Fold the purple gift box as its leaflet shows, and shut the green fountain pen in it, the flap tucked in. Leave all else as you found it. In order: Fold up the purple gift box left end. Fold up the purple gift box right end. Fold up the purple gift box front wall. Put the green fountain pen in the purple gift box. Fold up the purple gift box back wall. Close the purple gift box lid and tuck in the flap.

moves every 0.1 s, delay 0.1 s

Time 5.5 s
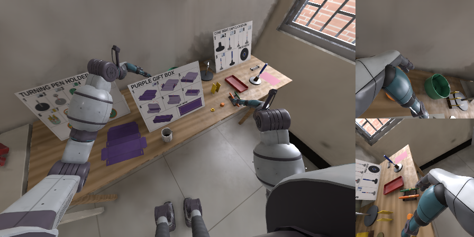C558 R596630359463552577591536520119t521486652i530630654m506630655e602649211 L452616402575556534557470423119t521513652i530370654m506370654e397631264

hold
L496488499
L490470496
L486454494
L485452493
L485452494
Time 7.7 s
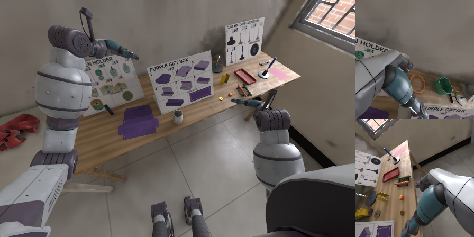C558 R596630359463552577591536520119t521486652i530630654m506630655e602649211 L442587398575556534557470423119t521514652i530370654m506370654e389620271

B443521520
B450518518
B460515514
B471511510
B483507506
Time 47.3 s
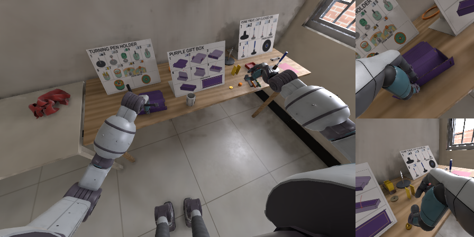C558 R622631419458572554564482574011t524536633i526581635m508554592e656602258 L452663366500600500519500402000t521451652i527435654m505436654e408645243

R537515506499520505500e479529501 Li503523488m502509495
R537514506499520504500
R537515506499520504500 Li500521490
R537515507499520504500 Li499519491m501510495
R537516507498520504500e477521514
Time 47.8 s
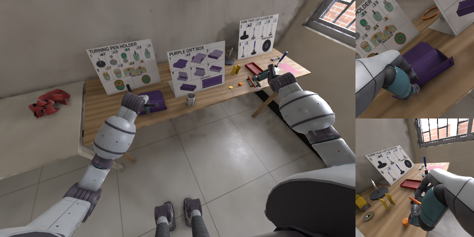C558 R642636422471570566587490549011t524536633i526581635m508554592e645615260 L452663366500600500519500402000t522451652i530435654m506436654e408645243

R537515507498520504500e479517517
R537514507499520504500e478514519 Li500521490
R536515507499520504500e477513522
R534513507499519504500e479509523
R521511505498513503500 Li499519491
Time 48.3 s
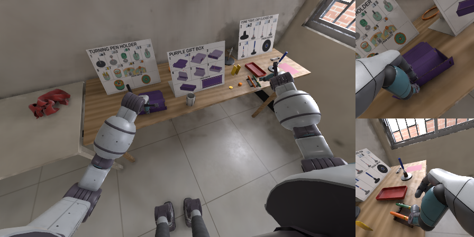C558 R663643426489569572598498517011t524536633i526581635m508554592e635621268 L452663366500600500519500402000t522451652i530435654m506436654e408645243

R508505503
hold
Li500521490
hold
hold
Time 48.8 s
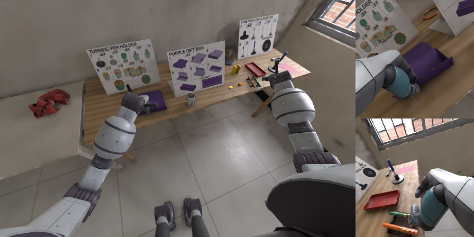C558 R667645426493569572600500509011t524536633i526581635m508554592e634622271 L452663366500600500519500402000t521451652i529435654m506436654e408645243

Li499519491
R500501501
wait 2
R498512513494499503500 L501505500i497518492
R497522525488499507500 L501504500
R496527533485499509500
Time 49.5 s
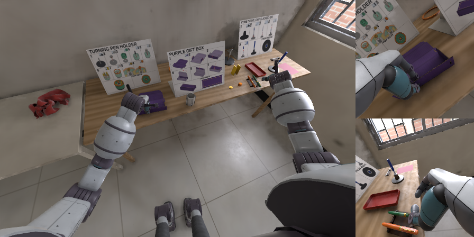C558 R666648430491573568599503510011t524536633i526581635m508554592e632619279 L452663367500600500519500402000t522451652i533435654m506436654e408645243

R496527531484499509500
R496525525487499507500
R496523520491499505500
R498522513495500503500
R499518509498500501500
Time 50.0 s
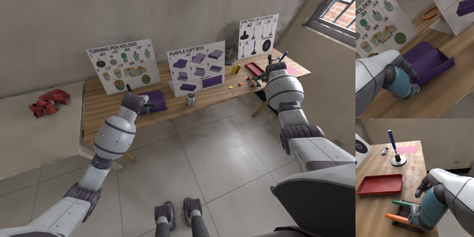C558 R664661442479584551598519509011t524536633i526581635m508554592e622611299 L452663366500600500519500402000t522451652i533435654m506436654e408645243

R500512504
hold
hold
L500504500
hold
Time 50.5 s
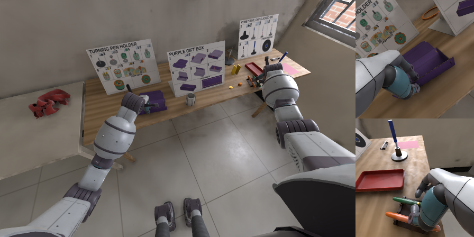C558 R664665443479584550598519509011t524536633i526581635m508554592e621611301 L452663366500600500519500402000t522451652i533435654m506436654e408645243

hold
Rt500503500i500497500
Rt500505500i500495500
Ri500495500
Ri501495500
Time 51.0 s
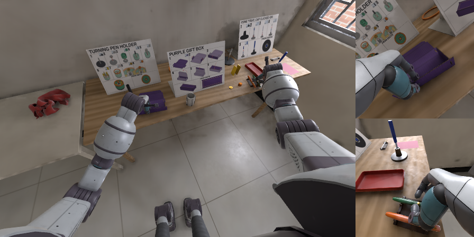C558 R664665443479584550598519509007t524538633i526578635m508554592e621611301 L452663366500600500519500402000t522451652i533435654m506436654e408645243

Rt500497500i501495500
Ri501495500
Ri500495500
Ri500495500 Li496519491
Ri500495500
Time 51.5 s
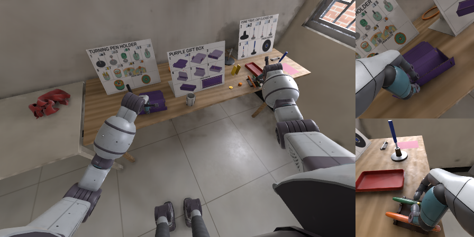C558 R664665443479584550598519509004t524537633i527569636m508554592e621611301 L452663366500600500519500402000t522451652i533435654m506436654e408645243

Rt500503500i500499499
Rt501506499i501498498m500500497 Lt501466484i491516492m501511494
Rt500504500i500498500m500500501
Rt500502500i500498500m500500501 Li493518491m501512494
Rt500503499i500496499m500500499 Lt504468485i499521490
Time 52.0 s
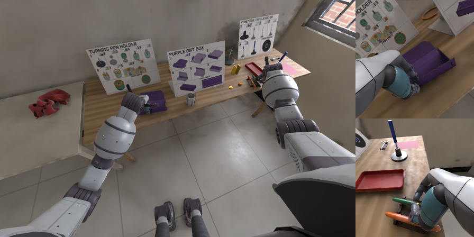C558 R664665443479584550598519509001t524539633i528567635m509554591e621611301 L452663366500600500519500402000t522451652i530435654m506435654e408645243

Rt500506498i501495497m500499496 Li502522489
L499504501500499500500
Rt500507497i501493496m500500496 Li499521490
Rt501507497m500500496
Rm500500496
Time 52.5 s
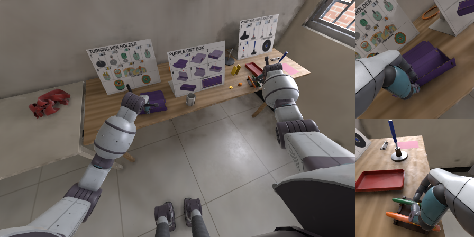C558 R664665443479584550598519509000t524540634i527567636m509554587e621611301 L452663366500600500519500402000t522451652i528435654m506435654e408645243

Rm500500496
hold
R500494501m500500496 Lt503468485i502522490
R500481501
R493468499500498500500e511497493
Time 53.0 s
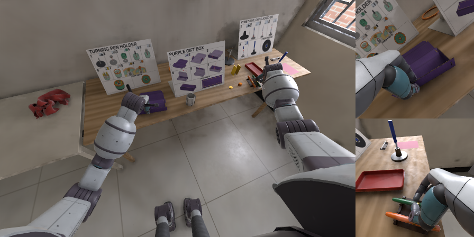C558 R664665443479584550598519509000t524540634i527567636m509554582e621611301 L452663366500600500519500402000t521451652i527435654m506435654e408645243

R480462495500495500500m500502498e514500487
R470461492500493499500
R466460492500492499500
R463463492501490500500
R458469491501489500500
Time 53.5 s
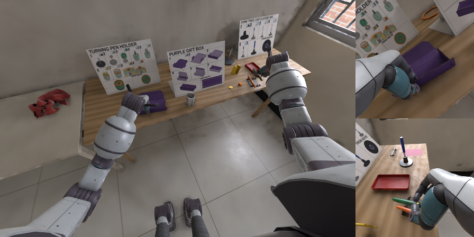C558 R654646440477584549597517517001t524540634i527567636m509556579e627612295 L452663366500600500519500402000t522451652i528435654m506435654e408645243

R454480489500488500500e507506486
R450488488500487500500e505507486
R448496487501486500500e502509485
R447499488501486500500e500510486
R448501488501487500500e499510488
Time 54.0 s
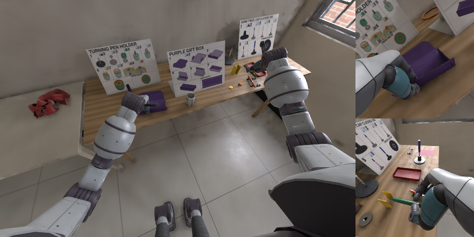C558 R627635434467583545591515539001t524540634i527567636m509556579e629616286 L452663366500600500519500402000t521451652i528435654m506435654e408645243

R447502487501487500500
R447501488501486500500
R447501487501486500500
R447501488501486500500e496506494
R447501488501487500500e496505496
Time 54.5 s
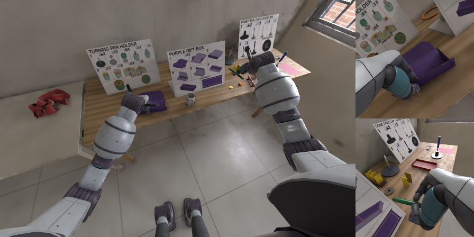C558 R600635426459583538580512559001t524540634i527567636m509556579e627621282 L452663366500600500519500402000t521451652i528435654m506435654e408645243

R448501488501487500500e496505498
R447502487501486500500 Lt502468485i501522489
R448500488501486500500
R447500488501487500500
R448500488501487500500 Lt501468485i500521490m501513493
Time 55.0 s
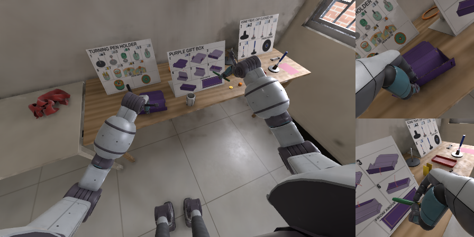C558 R573635419453583530565510576001t524540634i527567636m509556579e624624281 L452663366500600500519500402000t522451652i529435654m506435654e408645243

R448501488501487500500e491504505
R448500489501487499500e491503506
R447501488501487499500e488504507 Li502522489
R447500488501487500500e487504507
R448500488501487500500
